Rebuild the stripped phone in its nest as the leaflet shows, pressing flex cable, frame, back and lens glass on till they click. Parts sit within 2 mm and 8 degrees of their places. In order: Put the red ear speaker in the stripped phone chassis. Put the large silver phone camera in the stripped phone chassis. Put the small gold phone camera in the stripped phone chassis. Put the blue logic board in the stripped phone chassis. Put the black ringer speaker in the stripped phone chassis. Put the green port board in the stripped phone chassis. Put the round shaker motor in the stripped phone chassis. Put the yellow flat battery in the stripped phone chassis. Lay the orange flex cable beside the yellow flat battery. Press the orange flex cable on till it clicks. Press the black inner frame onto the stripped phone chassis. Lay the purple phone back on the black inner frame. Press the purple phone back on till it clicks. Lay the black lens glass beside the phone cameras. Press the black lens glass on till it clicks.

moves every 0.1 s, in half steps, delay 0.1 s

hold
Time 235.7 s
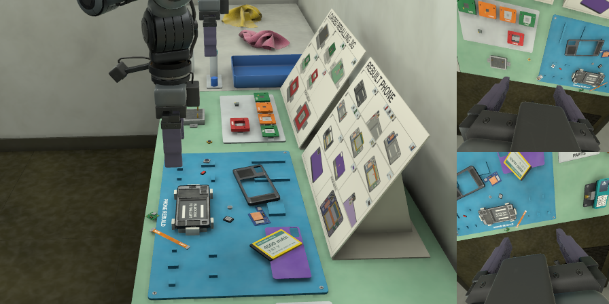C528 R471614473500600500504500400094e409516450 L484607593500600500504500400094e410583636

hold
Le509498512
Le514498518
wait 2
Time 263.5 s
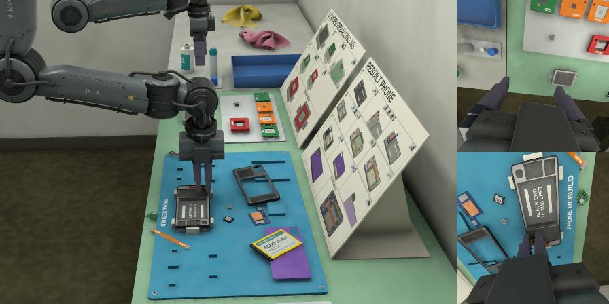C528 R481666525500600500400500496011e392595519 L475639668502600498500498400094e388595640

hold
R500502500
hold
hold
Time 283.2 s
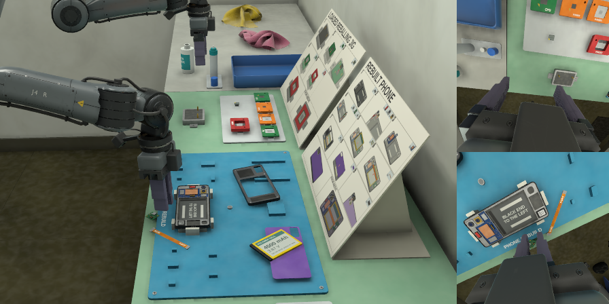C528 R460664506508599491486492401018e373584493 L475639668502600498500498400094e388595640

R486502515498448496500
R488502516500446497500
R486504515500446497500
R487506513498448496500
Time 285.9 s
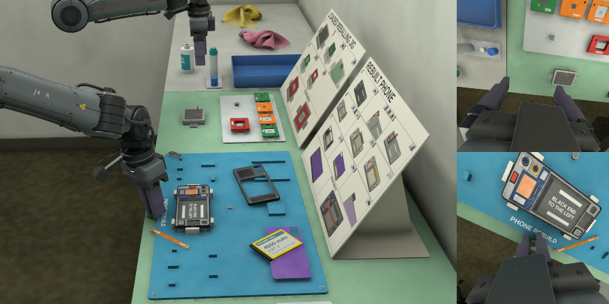C528 R456672512518598501567489427012e384572466 L475639668502600498500498400094e388595640

R500500500500500500497
hold
R500500500500500500497
hold
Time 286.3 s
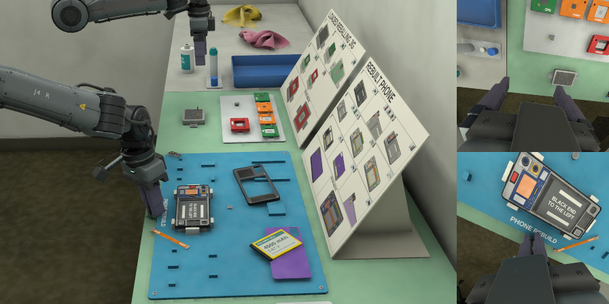C528 R456672512518598501567489427008e384572466 L475639668502600498500498400094e388595640

hold
hold
R500488500499514502500
R501476498500528503500
R502474497500540503500
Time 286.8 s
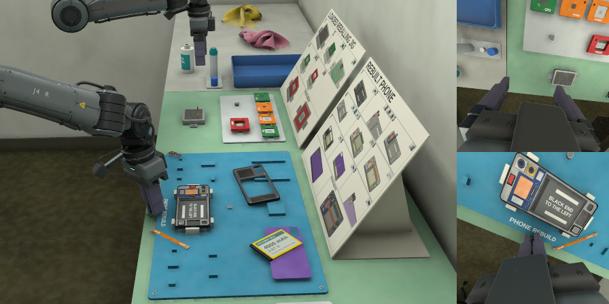C528 R456669511517599499559489420008e382573468 L475639668502600498500498400094e388595640

R508476493499550504500
R512478491501554506500
R517480488502554504500
R519486482502554504500
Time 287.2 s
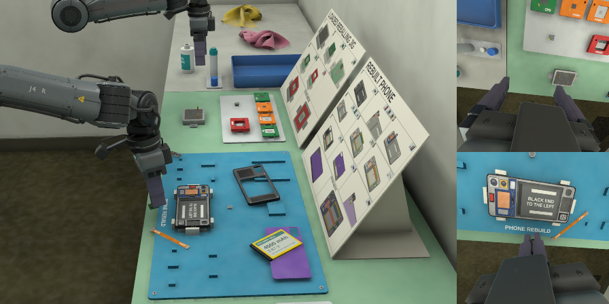C528 R458664509513599494523491403008e376579481 L475639668502600498500498400094e388595640

R522490479502556504500
R523492480502556504500
R525494481503554502500
R525498481503554502500
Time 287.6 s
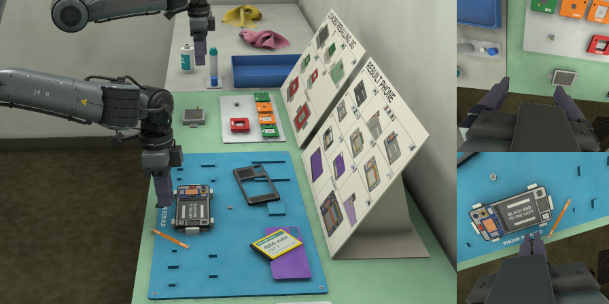C528 R463662505507599493481494402008e376588502 L475639668502600498500498400094e388595640

R523498480503554502500
R522498479503554502500
R523500480502554501500
R523500480502554501500
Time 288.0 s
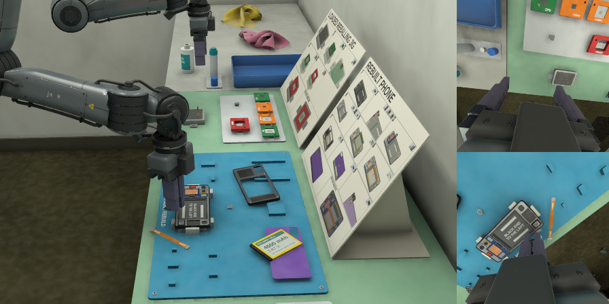C528 R468662501502600494446496416008e381591513 L475639668502600498500498400094e388595640

R522498479503556500500
R522500482504556498500
R519502482504554501500
R519502482503554500500
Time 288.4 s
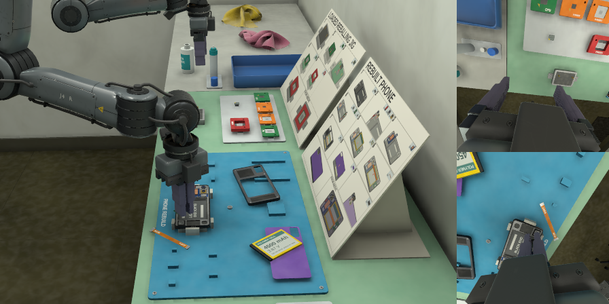C528 R473662496499600497413498451008e389594521 L475639668502600498500498400094e388595640

R518506484504554498500
R514510488504554498500
R511514493502550497500
R506514495501532498500
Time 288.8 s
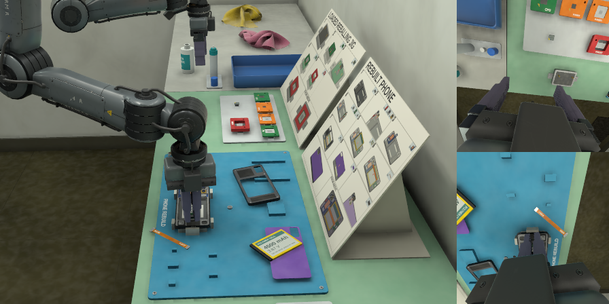C528 R476665494500600500401500490008e393595524 L475639668502600498500498400094e388595640

R500514497500514500500
R500510500
R500504500
R500500500500500500500
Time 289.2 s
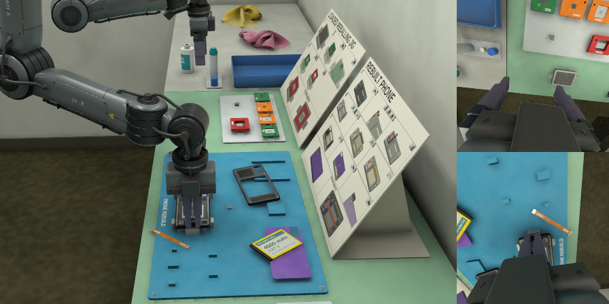C528 R476667493500600500400500496008e393595524 L475639668502600498500498400094e388595640

R500500500
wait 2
R500502500
hold
R500504500
R500504500
